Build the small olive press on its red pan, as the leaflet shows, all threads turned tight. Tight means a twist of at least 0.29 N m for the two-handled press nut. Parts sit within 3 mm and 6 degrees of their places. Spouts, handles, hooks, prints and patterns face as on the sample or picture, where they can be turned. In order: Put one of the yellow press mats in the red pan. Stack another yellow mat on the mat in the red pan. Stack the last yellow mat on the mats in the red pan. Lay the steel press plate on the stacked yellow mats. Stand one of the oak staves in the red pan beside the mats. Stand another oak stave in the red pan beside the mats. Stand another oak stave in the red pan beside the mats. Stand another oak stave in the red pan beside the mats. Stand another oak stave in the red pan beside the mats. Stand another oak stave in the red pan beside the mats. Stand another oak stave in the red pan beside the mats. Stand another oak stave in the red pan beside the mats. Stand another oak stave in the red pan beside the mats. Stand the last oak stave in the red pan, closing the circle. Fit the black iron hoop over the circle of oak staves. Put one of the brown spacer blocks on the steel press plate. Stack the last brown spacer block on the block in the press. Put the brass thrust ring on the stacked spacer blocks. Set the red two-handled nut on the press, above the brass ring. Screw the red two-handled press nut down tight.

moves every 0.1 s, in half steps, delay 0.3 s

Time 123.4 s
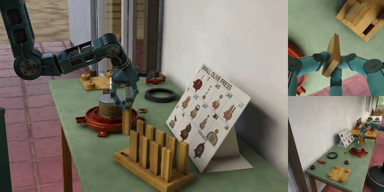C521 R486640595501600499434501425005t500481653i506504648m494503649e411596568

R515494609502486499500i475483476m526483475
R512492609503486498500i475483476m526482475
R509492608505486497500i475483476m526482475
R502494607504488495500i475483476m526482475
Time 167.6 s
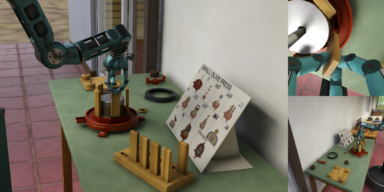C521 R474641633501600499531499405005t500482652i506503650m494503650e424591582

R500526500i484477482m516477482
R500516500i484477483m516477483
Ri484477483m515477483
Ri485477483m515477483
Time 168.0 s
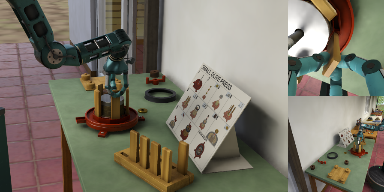C521 R474645633501600499531499405005t500482652i506503650m494503650e424591582

Ri485477483m515477483
Rt500530481i485484487m515484487
Rt500511495i496494497m504494497
Rt500499500i501500500m499500500
Rt500499500
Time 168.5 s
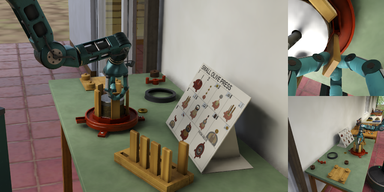C521 R474647633501600499531499405005t500482652i506503650m494503650e423591582

Rt500499500i501501500m498501500
Rt500499500i502501500m498501500
Rt500496499i507504500m493504500
Rt500491499i515509501m485509501
Ri514508502m487507502
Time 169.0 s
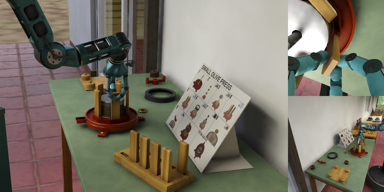C521 R474647633501600499531499405009t500478653i507504650m493504650e423591582

Rt500496500i509505502
R499494503
R498472504
R499450503499502498500
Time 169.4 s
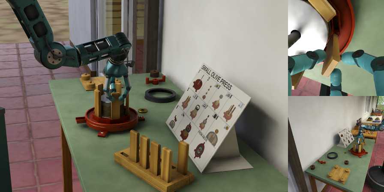C521 R475647632501600499531499405031t500472652i519511651m481511651e423591582

R506450494499514498500
R515462478500526500500t500501500
R532480451500534500500t500503500
R549494430499536498500
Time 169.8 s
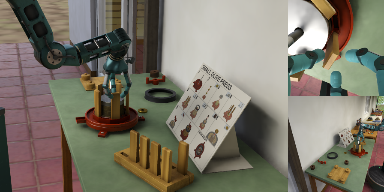C521 R475642632501600499530499405037t500471652i522513652m478513652e423591582

R557502419500534496500
R558504413498532497500
R556504412498530497500
R557506414498528497500
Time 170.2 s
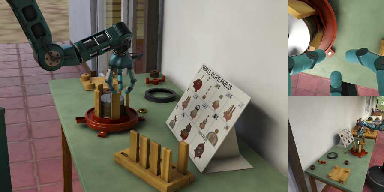C521 R481637623502600499507499400036t500473652i522513652m478513652e423592578

R556506412497528495500
R556504410497528495500
R556506410497528495500
R556506412497528495500
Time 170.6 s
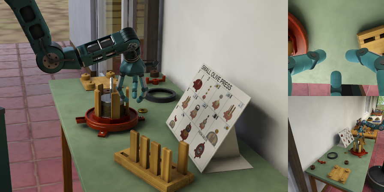C521 R492637606503600498487498401035t500474652i522513652m478513652e426592572

R554504413496528493500
R555504411496526493500
R555504411495526491500
R555504411495528491500
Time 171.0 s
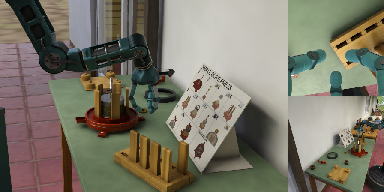C521 R506639584506600495463498407035t500474652i522513652m478513652e431590567

R552504410494528490500
R550504411494528490500
R548504412493526488500
R546504416493524488500
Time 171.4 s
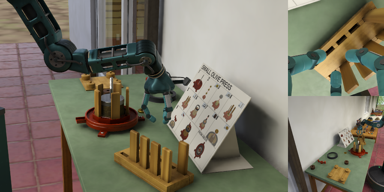C521 R519640564510599491444498417035t500474652i522513652m478513652e437587561

R535504436492520491500
R522504457493514492500
R510502478
R503500494499502498500
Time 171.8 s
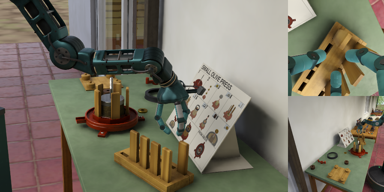C521 R529641544515598484429499430035t500474652i522513652m478513652e444582555

hold
R499500503
hold
hold
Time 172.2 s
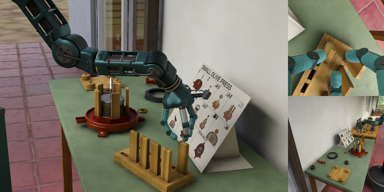C521 R533642538517596480424500435035t500474652i522513652m478513652e445581553

R498522501
R498542501
R500548500
R501542502
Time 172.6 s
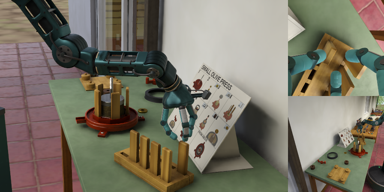C521 R533642538517596480424500435035t500474652i522513652m478513652e445581553

R500524500
R500506500
hold
hold
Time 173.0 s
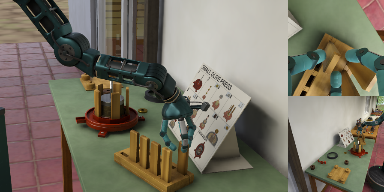C521 R532652538517597480424499435035t500474652i522513652m478513652e447580553

Rt500504500i496498500m503498500
hold
Rt500504500i496498500m503498500
Rt500504500i496498500m503498500
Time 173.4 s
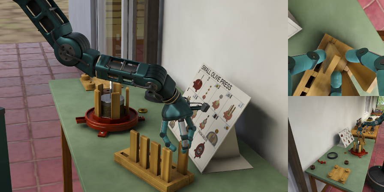C521 R533652538517596480424500435035t500474652i522513652m478513652e447580553

Rt500504500i496498500m503498500
Rt500504500i496498500m503498500
Rt500504500i496498500m504498500
Rt500504500i496498500
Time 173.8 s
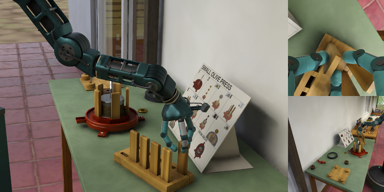C521 R533652538517596480424500435026t500478652i518510652m481511652e447580553

Rt500499500i499500500m504498500
Rt500499500m504498500
Rm504497500
Rt500507498i493496497m506497497
Rt500519491i478487486m520489487
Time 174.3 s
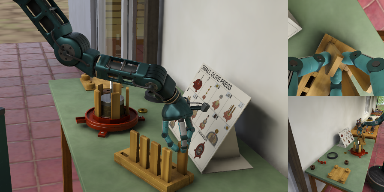C521 R533652538517596480424500435018t500482653i514508653m485509652e447580553

Rt500529482i467481473m531482474
R500492500t500533478i468481471m532481471
R500476500t500534477i473484476m526484476
R500466500t500533479i475484478m525484477
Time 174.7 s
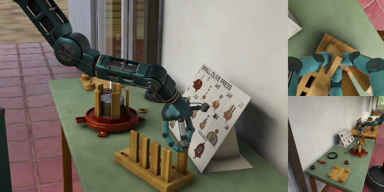C521 R532652538517596480424500435011t500482653i510506651m490506651e447580553

R500466500t500533478i475484478m525484477
R498476501i475484478m524484477
R498488501i476483478m524483477
Ri476483478m524483477
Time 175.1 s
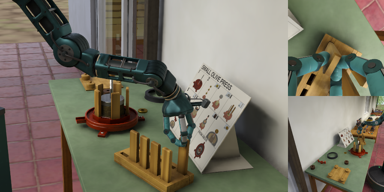C521 R533648538517596480424500435005t500481653i506503649m494503649e446580553

R502500499i476483478m524482477
Ri477482479m523482478
Rt500534478i477482479m523482478
R494494510503498501500i477482479m523481478
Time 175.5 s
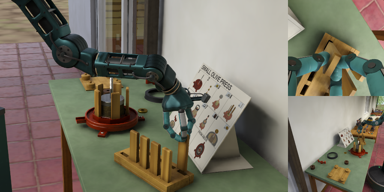C521 R532644538517596480424500435005t500481652i506503649m494503649e445581553

R486484531506494506500i478481479m522481478
R477474555508490509500t500534477i478481479m522481478
R470466575510486510500i478481479m522481478
R464462586511482512500i478481479m521480478
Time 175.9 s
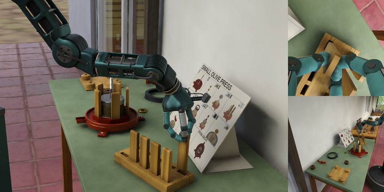C521 R532644539517597481424500434005t500481653i506503649m494503649e445581554

R463458588509482511500i479481480m521480479
R462458589508482509500i479481480m521480479
R462458589508482509500i479481480m521480479
R462458589507482508500t500535476i480481480m520480479
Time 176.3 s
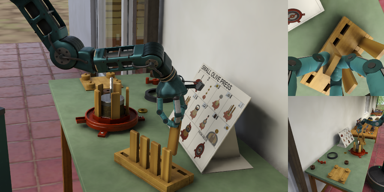C521 R526637554511599489432500427005t500481652i506503649m494503649e442584558

R463456588506482506500i480481481m520480479
R462456587503482505500i481480481m520480480
R461456588503482505500i481480481m519479480
R461456588505482504500i481480482m519479480
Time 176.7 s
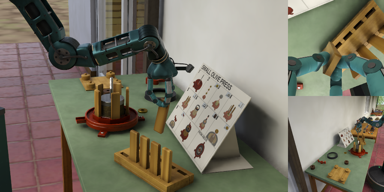C521 R517628574506600495443500418005t500481652i506503649m494503649e439586564

R460458586505482504500i482480482m519479480
R460458586504482502500t500535475i482480482m518479480
R458458587504482502500i482480482m518479480
R456460588504482502500i483480483m518479481
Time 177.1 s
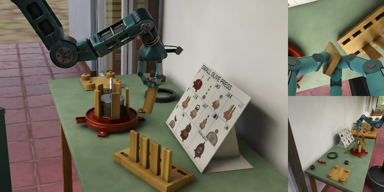C521 R510619591504600498453500412005t500481652i506503649m494503649e438586571

R456462588504482502500i483480483m517479481
R454464589504482502500i483480483m517479481
R454468589504482502500i484480484m517478482
R453474590503482501500i484480484m516478482
